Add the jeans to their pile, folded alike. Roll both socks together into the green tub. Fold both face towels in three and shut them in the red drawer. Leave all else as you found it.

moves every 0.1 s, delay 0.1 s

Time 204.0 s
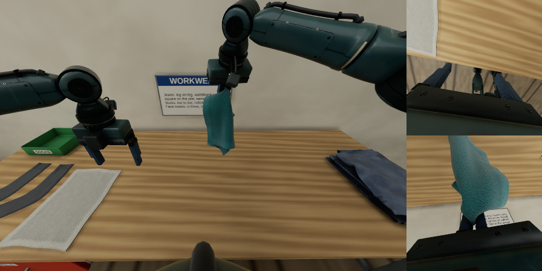C535 R515543366493591542402500482007e581511303 L440574323500600500600500500100e381522278 E500535

hold
hold
hold
hold
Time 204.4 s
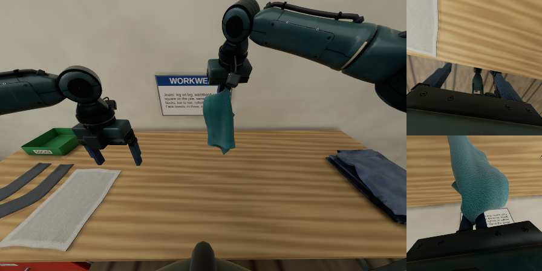C535 R515543366493591542402501482007e581511303 L440574323500600500600500500100e381522278 E500535

hold
hold
hold
R498500504500504501500 L509505506507501499497
R497500509500508501500 L519510512514503497495
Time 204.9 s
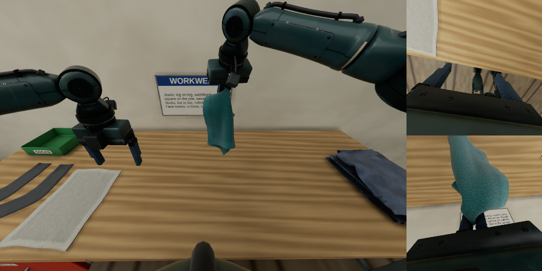C535 R515543366493591542402501482007e581511303 L440574323500600500600500500100e381522278 E500535

R497500510500510500500 L523512514516504496500
R496500510500510500500 L523511514516504496497
R496499510500510500500 L523510513516503496500
R497500510500510500500 L524510513517503496497
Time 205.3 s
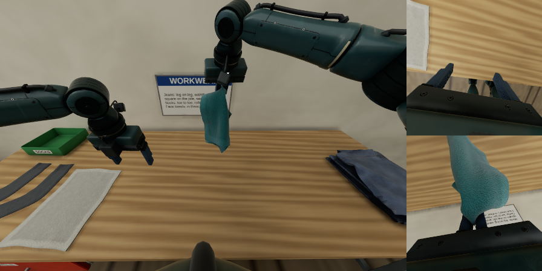C535 R514543370498591542400500495007e576511305 L449578328505598521600496494092e382524279 E500535

R497500510500510500500 L523511513517504496500
R497500510500510500500 L523510514517504496497
R497500510500510500500 L523509514516504496500e507504510
R497500510500510500500 L523509513516504496497e508505511
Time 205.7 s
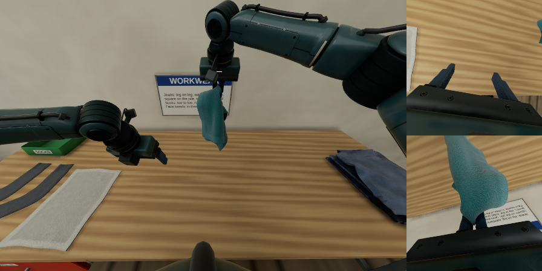C535 R512543374504591542401500510007e569510306 L459582334512589544599493488086e383526283 E500535

R497500510501511500500 L523509512516503496500e509508513
R496499509501511500500 L523509512516503496500
R496500509500510500500 L524508513517504496500
R497500509500509500500 L524507513517504496496
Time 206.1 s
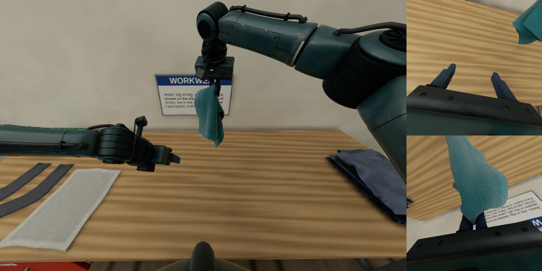C535 R511543379511591541404500527007e558511307 L470587340520574564598492480083e389531290 E500535

R498500506500506500500 L522506511517504496500
L521504509516503496500
L521503507516503496500
L521502507516504496497e514519512
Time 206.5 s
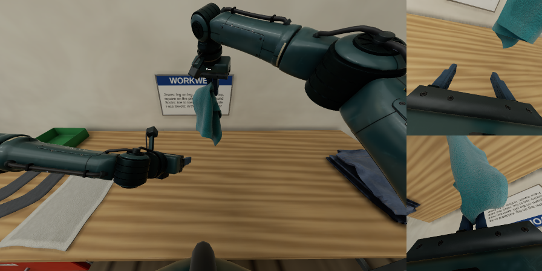C535 R510543381514591540406500534007e554511307 L479589344526558577596492474079e392538295 E500535

L520502507516504496500
L520502507516503496500
L521502507516503497500
L521501507516504497496
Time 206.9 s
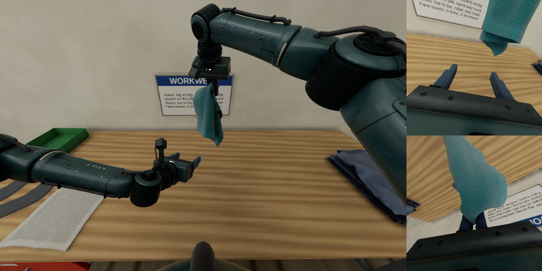C535 R510543381514591540406500533007e555511307 L487591347533537587594493467076e398547300 E500535

L521502506516504496500e517520508
L520502505516503496500
L520502505516503496500
L519502505515503497500
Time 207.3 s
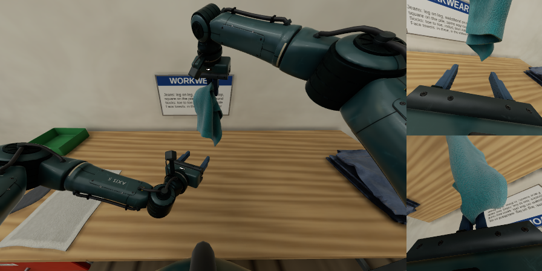C535 R510543381514591540406500533007e555511307 L496591350538514591592497461072e406556303 E500535

L512502503509502498500
L504500501503501499500
hold
hold
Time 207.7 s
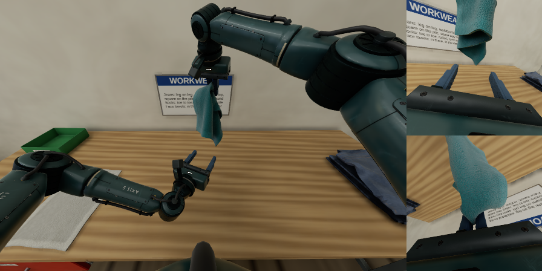C535 R510543381514591540406500533007e555511307 L502592351542500591591500458072e410562304 E500535

hold
hold
hold
hold
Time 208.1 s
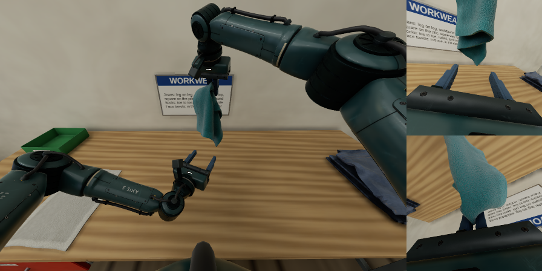C535 R510543381514591540406500533007e555511307 L502592351542500591591500458072e410562304 E500535

hold
hold
hold
hold
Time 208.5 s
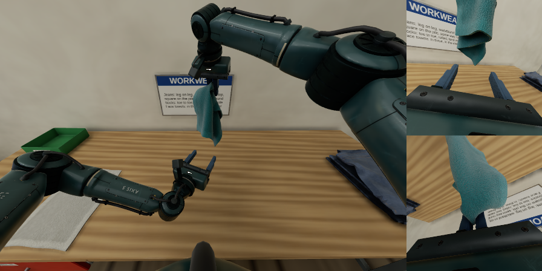C535 R510543381514591540406500533007e555511307 L502592351542500591591500458072e410562304 E500535

hold
hold
hold
hold
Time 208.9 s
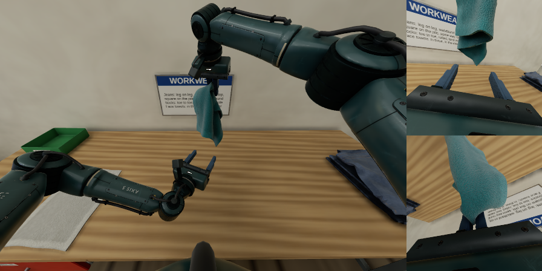C535 R510543381514591540406500533007e555511307 L502592351542500591591500458072e410562304 E500535

hold
hold
hold
hold
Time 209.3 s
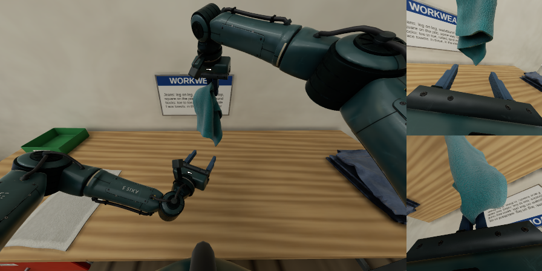C535 R510543381514591540406500533007e555511307 L502592351542500591591500458072e410562304 E500535

hold
hold
hold
hold
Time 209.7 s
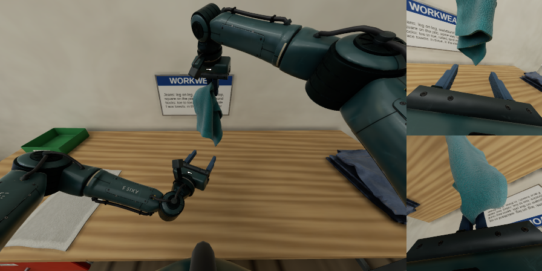C535 R510543381514591540406500533007e555511307 L502592351542500591591500458072e410562304 E500535

L506501511500500500504
L512502523500500500508e514497507
L515502528e517495509
L515501527500500500506
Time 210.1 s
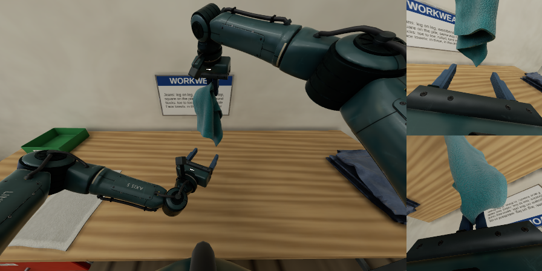C535 R510543381514591540406500533007e555511307 L504593356542500591591500458080e413562306 E500535

L515501527
L515501527
L514501527e517498506
L513500527e518497506
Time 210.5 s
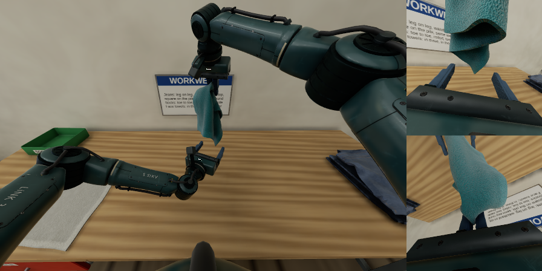C535 R510543381514591540406500533007e555511307 L511593368541500591591500459086e420562308 E500535

L512500526e517498505
L511500524e517500504
L506500515
L502500505
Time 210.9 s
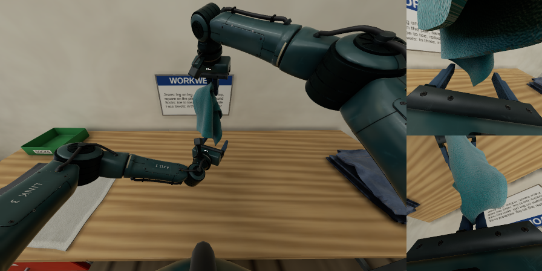C535 R510543381514591540406500533007e555511307 L516593379541500591591500459086e428561311 E500535

hold
L500500499500500500460
L500500500500500500460
L500500500500500500460
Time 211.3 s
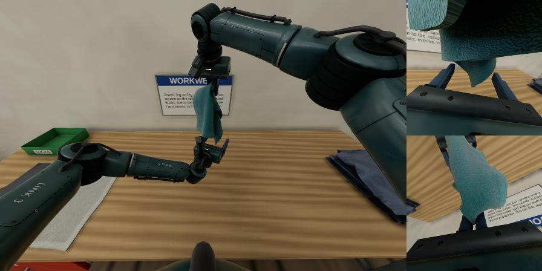C535 R510543381514591540406500533007e555511307 L516593380542500591591500458083e429561311 E500535

L500500500500500500460
L500500500500500500460
L500500500500500500460
L500500500500500500490
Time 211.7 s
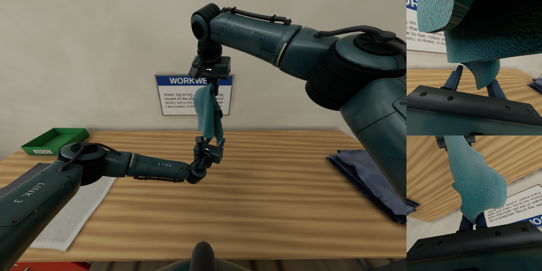C535 R510543381514591540406500533007e555511307 L516593380542500591591500458047e429561311 E500535

L500500500500500500490
L500500500500500500490
L500500500500500500490
L500500500500500500490
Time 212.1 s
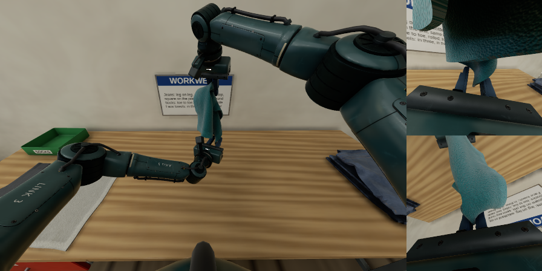C535 R510543381514591540406500533007e555511307 L516593380542500591591500458019e428561311 E500535

L500500500500500500490
L500500500500500500493
hold
L500500500500500500495
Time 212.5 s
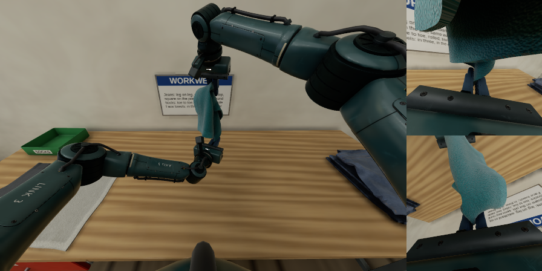C535 R510543381514591540406500533007e555511307 L516593380542500591591500458006e428561311 E500535

hold
hold
hold
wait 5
R501502500 L492496499503500506500
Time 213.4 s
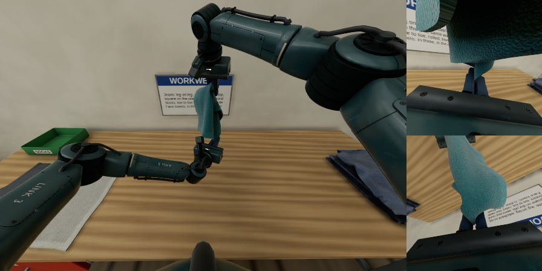C535 R510543381514591540406500533007e555511307 L516593380542500591591500458003e428561311 E500535

R502504499 L484493498506500513500
R503505499 L480491498507500515500
R502504499 L480491497507499515500e487481500
R503504499 L480491498507499515500
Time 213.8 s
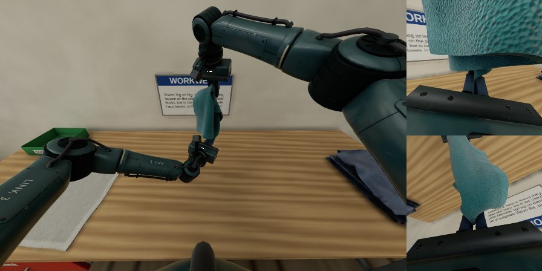C535 R511545380514591540406500533007e556512308 L510590380541500591589519459003e424557311 E500535

R503505499 L481491498507499515500
R503505499 L481491498507499515500
R502505499 L481491498506500515500
R502504499 L481491498506500515500e486480496
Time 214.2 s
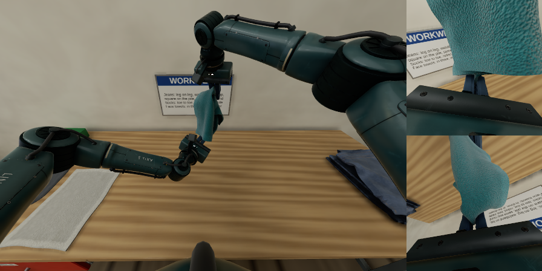C535 R512547380514591540406500533007e558512308 L502586378540500592583542463003e418550310 E500535

R502504498 L481490498507499515500e488481496
R503504498 L482488498507499517500e488481495
R503504498 L483485498507500518500e485484493
R503503498 L484483499507500518500e485484492
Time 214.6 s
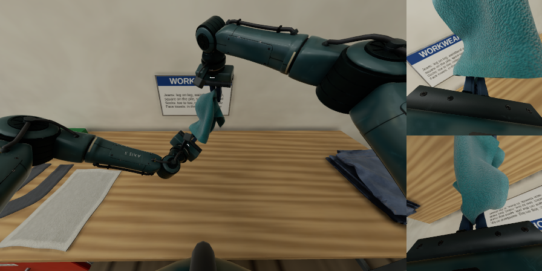C535 R513549379514591540406500533007e561513308 L494582377540501592570564469003e412542308 E500535

R503502498 L485483499507500518500e484487491
R503502498 L485482499507499518500e485488491
R503502498 L485482499507499518500e487485491
R503503498 L484483499507500519500e485487489
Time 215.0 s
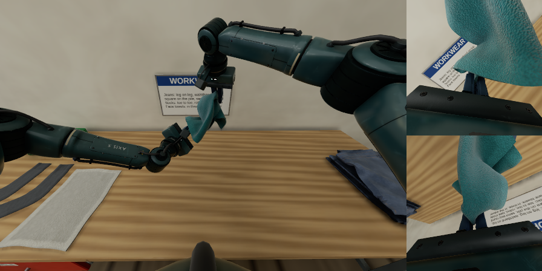C535 R514550378514591540406500533007e563513308 L487574377539502592551583477003e406536304 E500535

R503503498e504498498 L484483499507500519500e485489488
R503503498 L484482499508500518500e484492488
R503502498 L485482498508500518500e485492488
R503503498 L485483498507499518500e484493487
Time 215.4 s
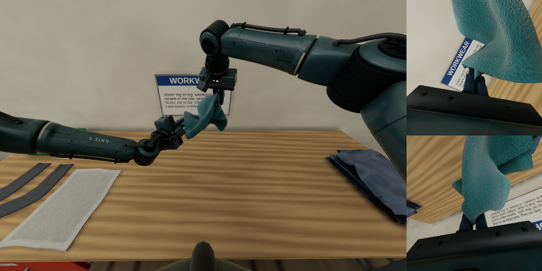C535 R515551377514591540406500533007e565513308 L480567376538503592526595486003e399531299 E500535

R503503498500500500513 L485484499506499518500e488491488
R502502499 L491490500504500511500
R502501500500501500530 L497496500
R502501500
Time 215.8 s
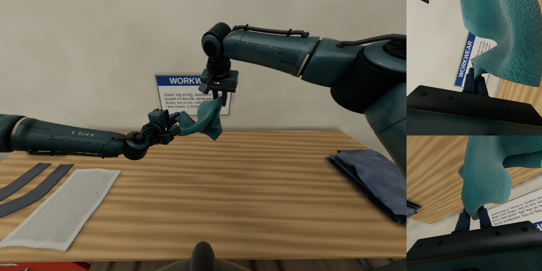C535 R516552377514590540406500533023e567513308 L475561376537504593507600493003e394527295 E500535

R502500500500500500532
R502500500
R503499499500499500516 L500499500501500502500
R510498496500498500500 L499495499502501508500
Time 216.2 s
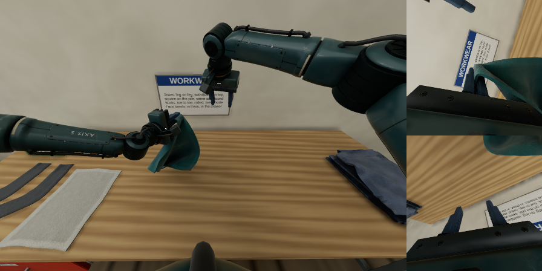C535 R517552377514590540406500534059e567513308 L475561376537504593507600493003e394527295 E500535

R518496493500496500500 L499490498502501514500
R522495491500496500500 L499487496502501517500e496485492
R522495491500496500503 L499487496503502518500e495490492
R521495491499495500500 L497488497503502518500e496490492
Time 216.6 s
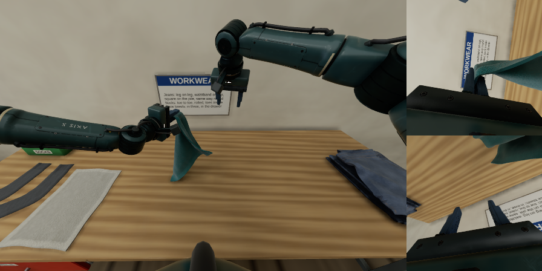C535 R525550374512590541404500529064e575512306 L475557375537508592486599497003e394523293 E500535

R520495492499495500500 L498488497503502518500e498489493
R521495491500495500500 L498487497503502518500e498487492
R522495491500496500503 L498487497503502518500e499486492
R522495491500496500500 L497487497503502518500e501487493
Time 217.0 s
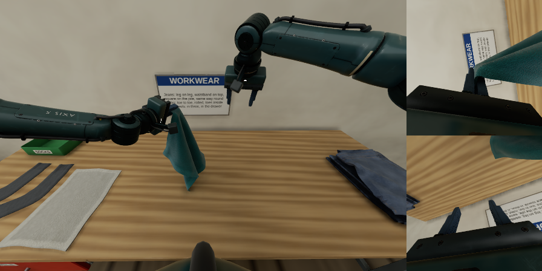C535 R534548370509590542402500521067e586512302 L474552374537514592461592502003e392518289 E500535

R522495492500495500500 L497488498503501517500e501486493
R521495492500495500500 L497488498503501517500e501486493
R521497491499496500500 L498488497503502518500e501486493
R520502490499496500500 L500488496502504518500e502485492
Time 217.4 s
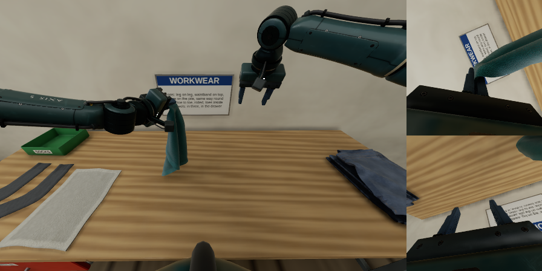C535 R543546367506590542401500515068e596513297 L473546373535520592439579506003e392512286 E500535

R520507489500496500503 L502489496501505518500e502484491
R520510488500497500500 L503489496500506518500e505483491
R519510488500497500500 L503489496500506518500e506481491
R519510488500497500500 L502489495500505518500e507480491
